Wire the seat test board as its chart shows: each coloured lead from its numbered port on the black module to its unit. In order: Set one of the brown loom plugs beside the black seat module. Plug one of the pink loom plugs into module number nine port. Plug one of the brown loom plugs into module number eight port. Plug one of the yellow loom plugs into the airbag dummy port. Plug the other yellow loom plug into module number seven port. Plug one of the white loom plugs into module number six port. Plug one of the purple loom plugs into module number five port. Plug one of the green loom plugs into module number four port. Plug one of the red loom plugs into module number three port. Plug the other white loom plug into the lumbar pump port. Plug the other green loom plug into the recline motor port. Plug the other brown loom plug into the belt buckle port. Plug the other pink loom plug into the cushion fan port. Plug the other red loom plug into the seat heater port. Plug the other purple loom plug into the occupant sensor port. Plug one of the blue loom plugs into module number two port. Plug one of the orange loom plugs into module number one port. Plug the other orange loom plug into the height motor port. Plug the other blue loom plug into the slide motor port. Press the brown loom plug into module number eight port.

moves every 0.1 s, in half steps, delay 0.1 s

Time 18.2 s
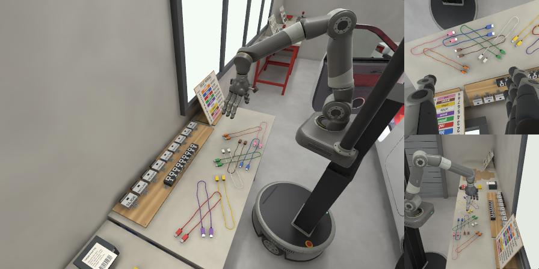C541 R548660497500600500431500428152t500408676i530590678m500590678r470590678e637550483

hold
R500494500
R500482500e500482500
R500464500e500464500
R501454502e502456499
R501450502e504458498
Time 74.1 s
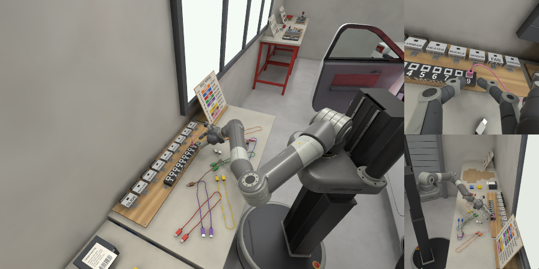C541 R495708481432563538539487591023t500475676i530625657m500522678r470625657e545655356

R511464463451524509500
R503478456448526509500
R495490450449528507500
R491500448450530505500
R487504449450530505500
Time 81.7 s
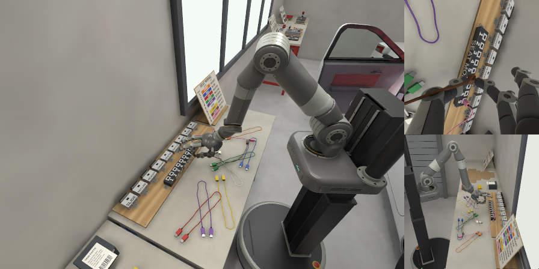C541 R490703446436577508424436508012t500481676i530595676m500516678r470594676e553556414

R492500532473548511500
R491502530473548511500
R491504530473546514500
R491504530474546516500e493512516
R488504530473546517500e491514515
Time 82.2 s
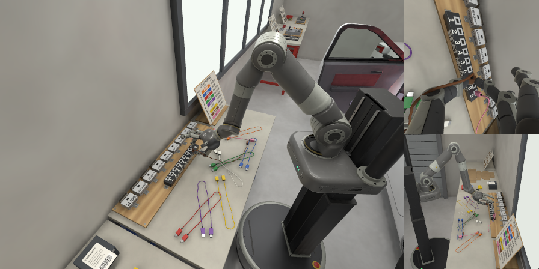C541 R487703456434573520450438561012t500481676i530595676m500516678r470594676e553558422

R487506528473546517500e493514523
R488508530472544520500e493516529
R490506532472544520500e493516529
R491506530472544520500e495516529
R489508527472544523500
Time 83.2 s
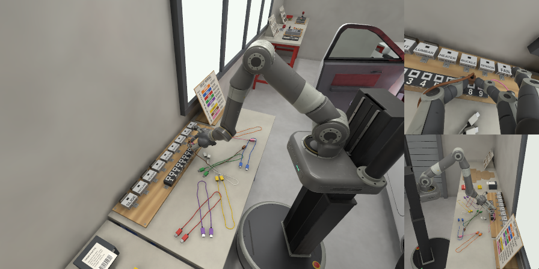C541 R480708474433563540536481591012t500481676i530595676m500516678r470594676e549569438

R484526513t500512496i500499500m500483493
R494514502t500513495m500481492
Rt500512496m500483493
Rt500508497m500489496r500499500
hold
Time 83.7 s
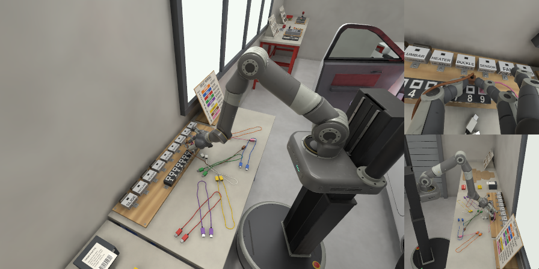C541 R477713477433562541540484590012t500481676i530594676m500516678r470594676e546575441

hold
Rr500501500
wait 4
R498500501498500501500
hold
R500500500
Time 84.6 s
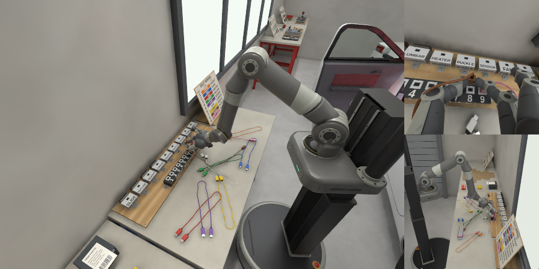C541 R477713477433562541541485590013t500481676i530594676m500517679r470595676e547575441

hold
hold
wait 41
R507504502
R515506503
R517508502498498501500
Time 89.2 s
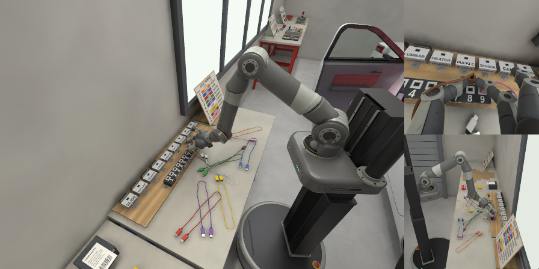C541 R477714477433562540540485590013t500481676i530594676m500517679r470595676e547575442

R514508501497498503500
R510512502
R503512500
R500510500
R500510500
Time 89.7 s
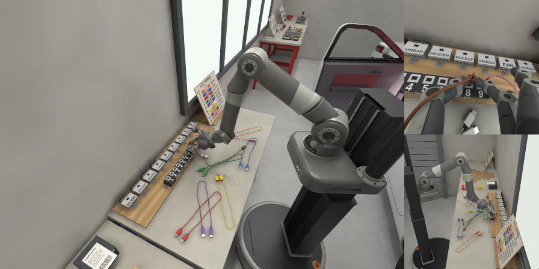C541 R480716478432562539540487591013t500481676i530594676m500517679r470595676e547577445

R500510500
R500508500
R500508500
R500508500
Ri500501500m500487495
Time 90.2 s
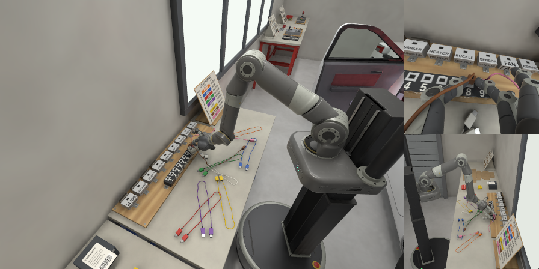C541 R480719478432562539540487591013t500481676i530594676m500517679r470595676e546579446

Rt500510496m500485494
Rt500511496m500483494
Rt500513495m500481492
R500504500t500514494m500479491
Rt500515494m500478490
R500506500t500518493i500501500m500474488r500501499
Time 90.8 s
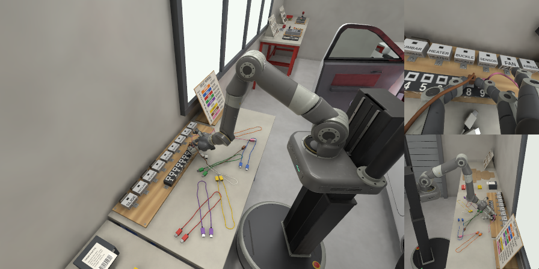C541 R480719478432562539540487591012t500481676i530595676m500516678r470595676e546579446

R500510500502508499500t500524489m500465482
R499516498502516499500m500464481
R496522498500514497500i500499500
R497524503500510497500t500524489
R498526504500506497500
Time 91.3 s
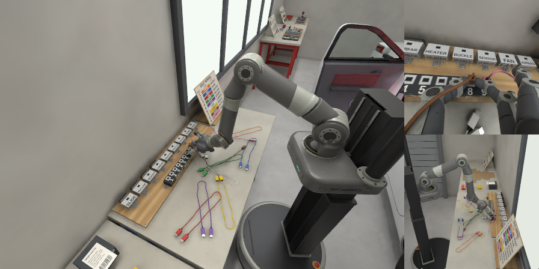C541 R480721477435561545547486587011t500482676i530596676m500516678r470595676e543581442

R498530504r500499501
hold
R498520504
hold
hold
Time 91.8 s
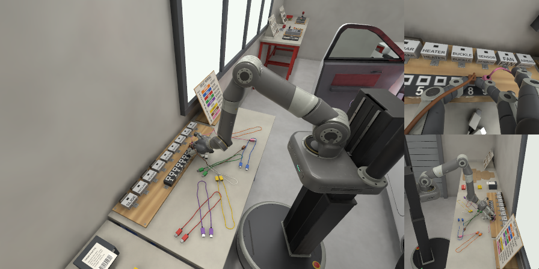C541 R480722477436561547549485586011t500482675i530595676m500516678r470595676e542583441

R498510501
R498500501
R498500501t500517493i500508496m500472487r500508496
R498500501t500505498i500517491m500489496r500519490
R497500500t500497500i500522487m500502499r500523486
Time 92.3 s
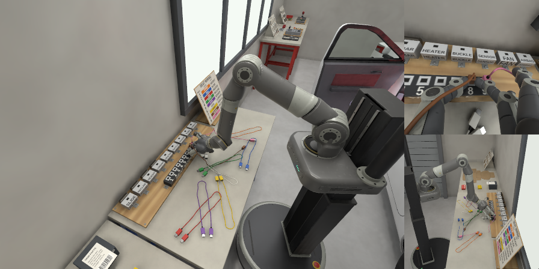C541 R480722477437562547549485586011t500482676i530598675m500516678r470598675e542582441

Rt500496500i500522485m500503500r500520486
Ri500515489m500503500r500512490
R500500500t500497500i500509493r500510492
R506494495t500499500m500502500r500509492
R515486490t500497500m500505500r500505496
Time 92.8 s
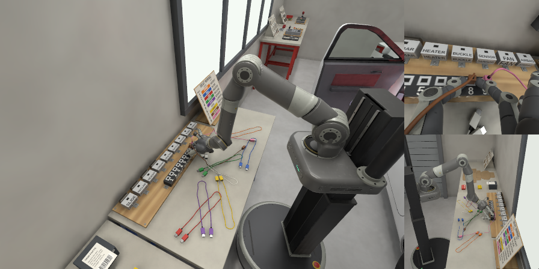C541 R480722477437562547549485586018t500478676i530624658m500519678r470620661e542582441

R526482487
R534484488m500502500
R547482485t500498500
R556476480m500499500r500502498e514472491
R560472482
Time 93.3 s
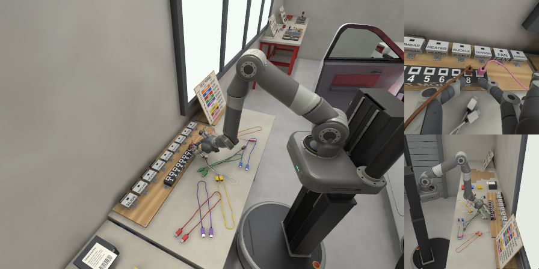C541 R488717474437562547549485586024t500476676i530625657m500523678r470623659e545576440

R559472483
R558472489
R558466492
R552458494
R543452496
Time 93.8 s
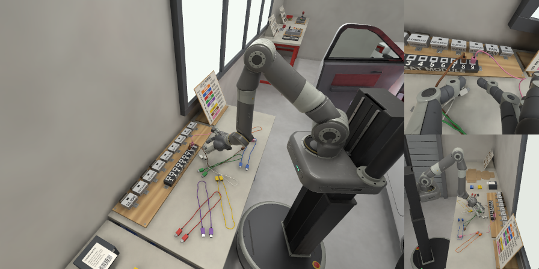C541 R504709470437562546549485586024t500475676i530625657m500522678r470623659e551567439

R533450499t500501500
R526452500
R520462499
R513474500
R506486501
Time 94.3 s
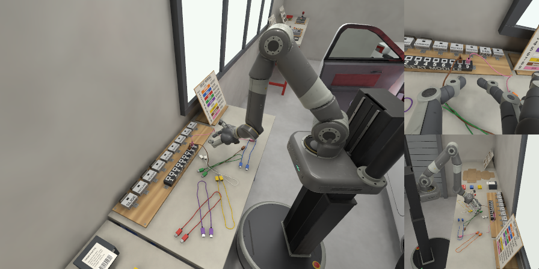C541 R514695469437562546549485586024t500475676i530625657m500522678r470623659e562554437

R501496502
hold
hold
hold
R501504486505496496500
R503508472510492490500
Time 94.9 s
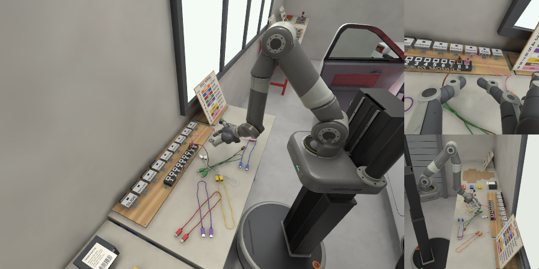C541 R514694469437562547548484586024t500476676i530625657m500522678r470623659e564553436

R502510465519484479500
R501510463530476470500
R504510463532472466500
R504510463531472465500
R502510465531472465500
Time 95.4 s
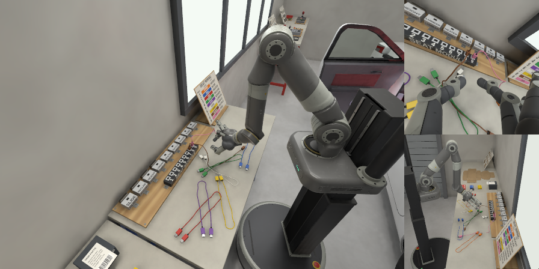C541 R515697460442565549526458587024t500476676i530625657m500522678r470623659e559553424

R502510465529470463500
R503510462527470463500
R503510462528470465500
R502510465528470465500
R502510465527470463500
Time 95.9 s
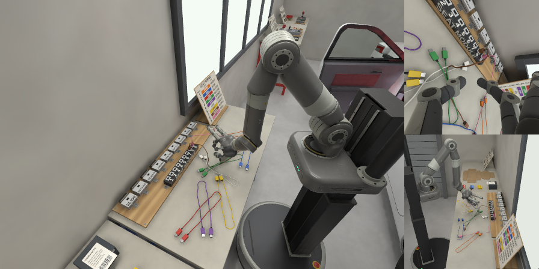C541 R516700449451570552478432570024t500476676i530625657m500522678r470623659e556553406

R502510465524470463500
R502510465524468463500
R502510465523468461500
R504510463523468461500
R504510463521468462500
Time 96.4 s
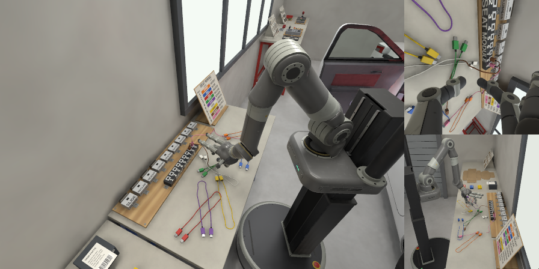C541 R517703440461574555436435541024t500476676i530625657m500522678r470623659e557555389

R502512465521468462500e505512449
R502516468520466461500
R502518468519466459500
R502520470519466459500
R502522470517466461500
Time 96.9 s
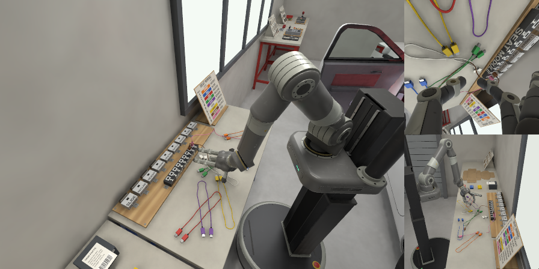C541 R518707430470576558408460505024t500476676i530625657m500522678r470623659e558559376

R502528477515466462500
R500532484514466460500e476526502
R499534493512472464500e471528508
R499536498509478472500
R499534498504488486500
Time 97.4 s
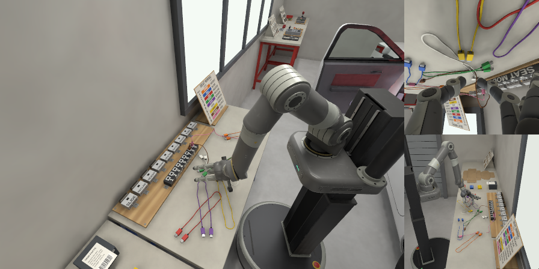C541 R518716425480577561404496473024t500476676i530625657m500522678r470623659e553566372

R500528500500496497500
R500516500
R501504502
hold
hold
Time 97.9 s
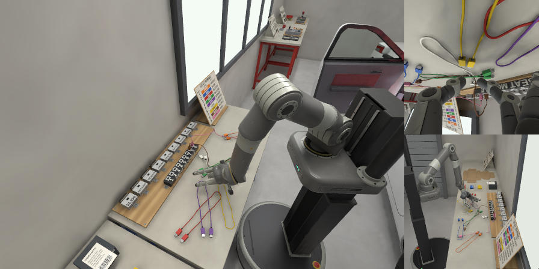C541 R518721425480577561405500469024t500476676i530625657m500522678r470623659e549571371

hold
R495508497
R492518493
R491526492500498500500
R490528490
R493526495
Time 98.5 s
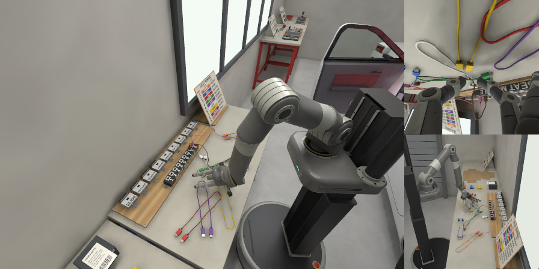C541 R517724425480577561405500469024t500476676i530625657m500522678r470623659e547575370

R496524498
R499518498
R500510497
hold
R500500500
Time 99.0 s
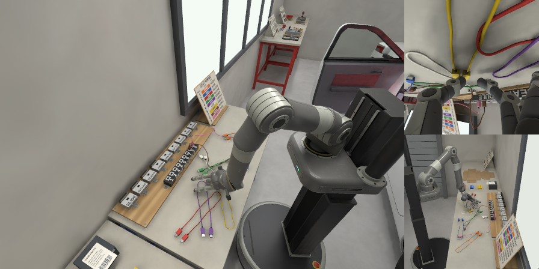C541 R516730423479577561405500468024t500476676i530625657m500522678r470623659e545580368

R496500501
R492500499
R486500499
R482500499
R480500498
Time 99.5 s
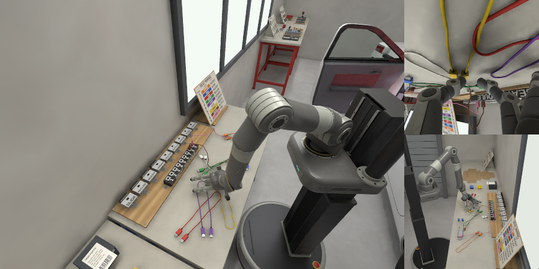C541 R514730423479577561405500468024t500476676i530625657m500522678r470623659e544580369

R480498498
R483498498
R490500500
hold
R500498500
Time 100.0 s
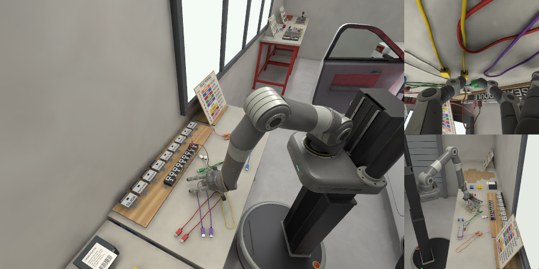C541 R510730423480577561405500468024t500476676i530625657m500522678r470623659e543581371

R503490500
R507480502
R515474509
R521474514
R513484510
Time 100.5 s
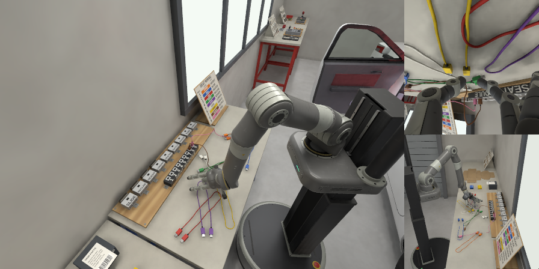C541 R511726424479577561405500468024t500476676i530625657m500522678r470623659e545577371

R504496502
R500500500502500499500
hold
hold
R502508499500492500500
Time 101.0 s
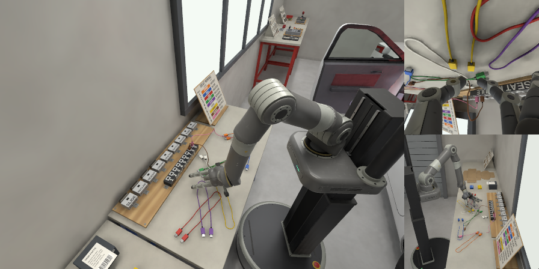C541 R513724425479577561405500468024t500476676i530625657m500522678r470623659e546575372

R503516497500482500500
R504520499500476500500
R504524499500476500500
R503526500500482500500
R500524500498488501500
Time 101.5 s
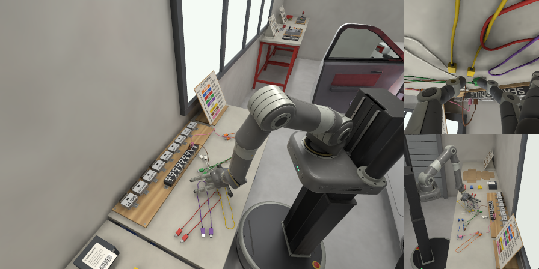C541 R513728424471577558411500455024t500476676i530625657m500522678r470623659e545579368

R500520500
R501514502
hold
hold
hold
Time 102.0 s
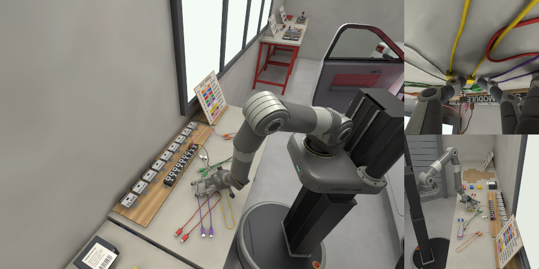C541 R514733424467577555414499449023t500476676i530625656m500522678r470623659e543583369

Rt500504500m500496500r500502498
hold
Rt500504500m500496500
Rt500504500m500495500
Rt500505500
Rt500502499i500499501m500497499r500502498
Rt500508497i500496503m500488495r500499500
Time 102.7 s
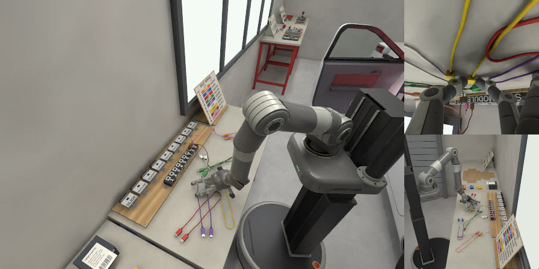C541 R514733424467577555414499449016t500479676i530625656m500518678r470622659e543583369

R499502498t500513495i500493506m500480492r500496504
Rt500515494i500493506m500479491r500493506
Rt500514495i500493506r500493505
Ri500493506r500493505
Ri500492506r500493505
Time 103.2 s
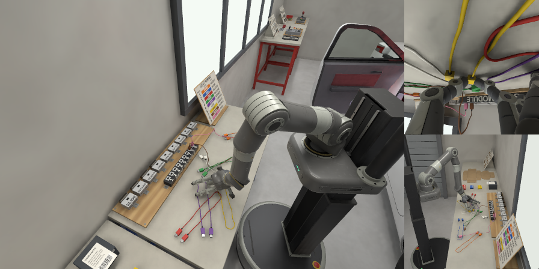C541 R513733424466577554414499449012t500480676i530623658m500516677r470616664e543583369

Rr500493505
hold
Ri500492506r500498501
hold
hold
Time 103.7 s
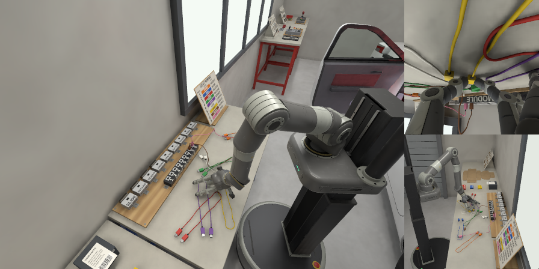C541 R513733424466577554414498449012t500481676i530621660m500516677r470606672e543583369

Rr500498501e509510472
Ri500492506r500496502e518516449
Re522520444
Rr500496502e523520443
Rr500496502e523524446
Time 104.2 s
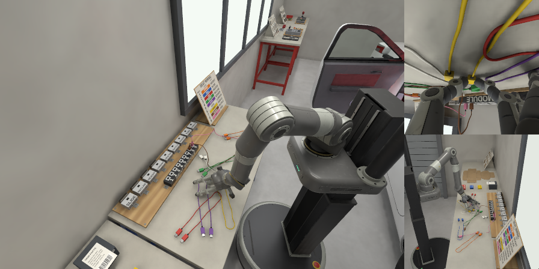C541 R513733424466577554414498449012t500481676i530620661m500516677r470603673e545584363

Re524526444
Ri500492506r500496502e527526445
Re527528447
Re527528450
Re527530450
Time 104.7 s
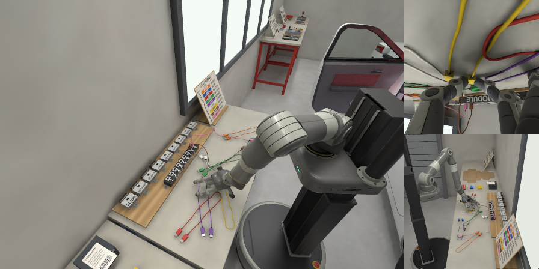C541 R513733424466577554414498449012t500481676i530619661m500516677r470598675e551588351

R504494505e531522452
R504472505e537500460
R505440509500504497500i500492505r500498500e541464477
R508406519496514498500t500510496i500492505m500485494e547426498
R512388534490522500500t500511496i500492505m500484494r500498501e554410510
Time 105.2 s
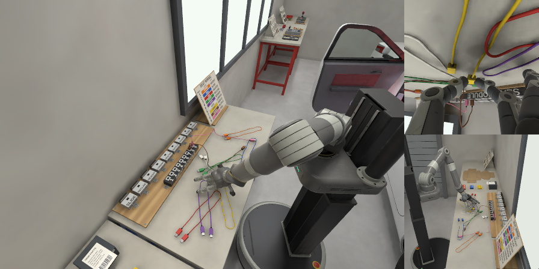C541 R514729424467577554414499449012t500481676i530613666m500516677r470597675e558586344

R515384544487524500500t500512496i500492505m500482493
R520386553487526500500t500514495i500492505m500480492
R521388555488528502500i500491504r500499500e557448500
R521388555488528502500i500492504e554466490
R519384549487526500500e549472491
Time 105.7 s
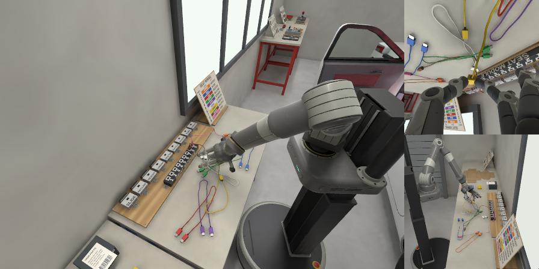C541 R519695437478583551405493471012t500481676i530600674m500516678r470595677e573563349

R517384546487526500500e543478493
R516382541487528500500e538484493
R515378531487528500500e535484495
R513374526489526499500e528484500
R512374524489526499500e521486506
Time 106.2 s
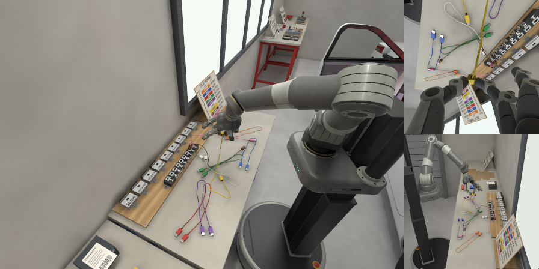C541 R524662447489590542401489496012t500481676i530595676m500516678r470594676e587554349

R512374524487528500500e513484513
R513374523487528500500e506480521
R512376521487528500500e500478528
R509374521486528499500e495476538
R506372521486526499500
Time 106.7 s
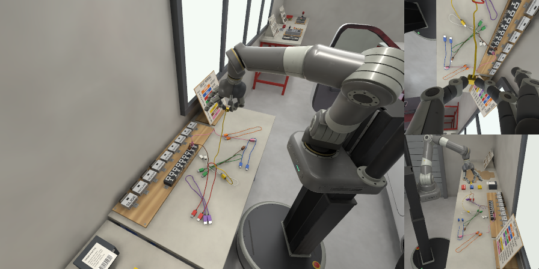C541 R528627452496595532403489522012t500481676i530595676m500516678r470595676e592548354

R505374519486526499500
R505374516486528499500
R504380515487526500500
R503394513487522500500
R503416510490516500500
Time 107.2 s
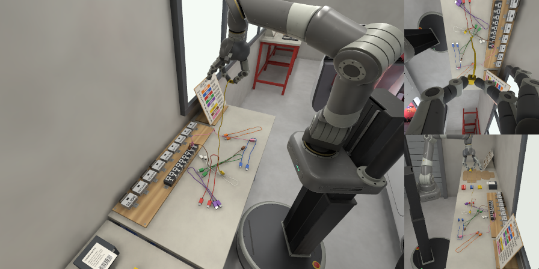C541 R530596456502598521411492544012t500481676i530595676m500516678r470595676e591541368

R501442507494510499500
R500466503
R498486501t500512495m500482492
Rt500508497i500499500m500488495r500499501
Rt500506498m500491497
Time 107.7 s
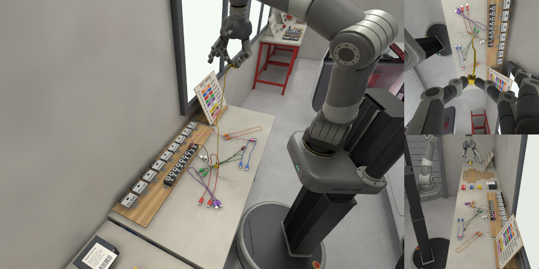C541 R530579458503599515416495554012t500481676i530595676m500516678r470595676e592537377

hold
hold
Ri500501500r500500499
hold
hold
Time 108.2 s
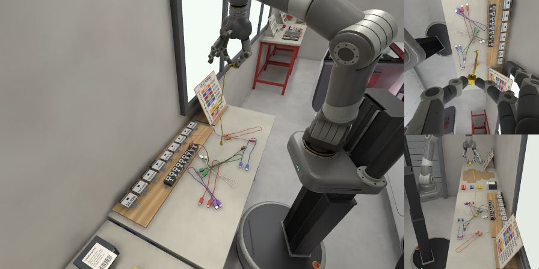C541 R530579458504599515416495554013t500480676i530594676m500517678r470593677e592537377

hold
hold
hold
hold
hold
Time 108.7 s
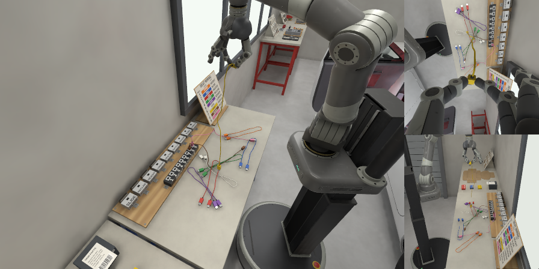C541 R530579458504599515416495554013t500480676i530595676m500517678r470594676e592537377

hold
hold
hold
hold
hold
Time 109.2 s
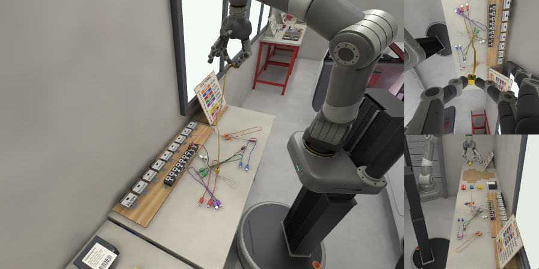C541 R530579458504599515416495554013t500480676i530595676m500517678r470594676e592537377

hold
hold
hold
hold
hold
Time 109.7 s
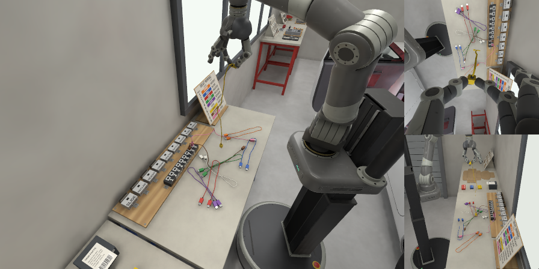C541 R530579458504599515416495554013t500480676i530595676m500517678r470594676e592537377

hold
hold
hold
hold
hold
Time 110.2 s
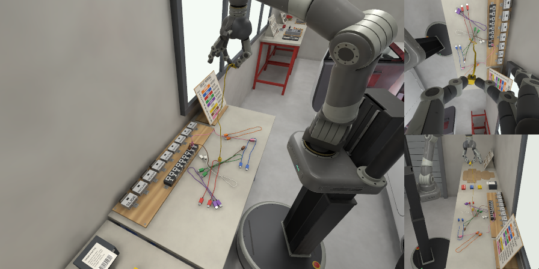C541 R530579458504599515416495554013t500480676i530595676m500517678r470594676e592537377

hold
hold
hold
hold
hold
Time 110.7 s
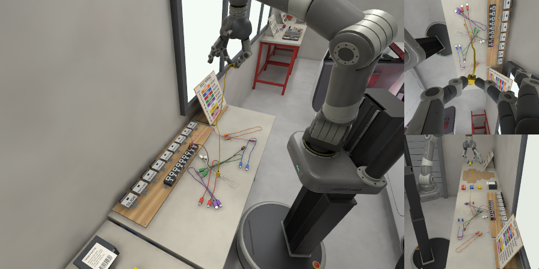C541 R530579458504599515416495554013t500480676i530595676m500517678r470594676e592537377

hold
hold
hold
hold
hold
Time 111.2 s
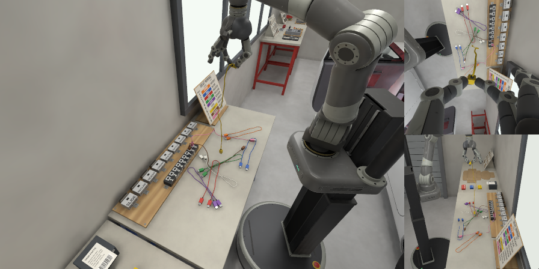C541 R530579458504599515416495554013t500480676i530595676m500517678r470594676e592537377

hold
hold
hold
hold
hold
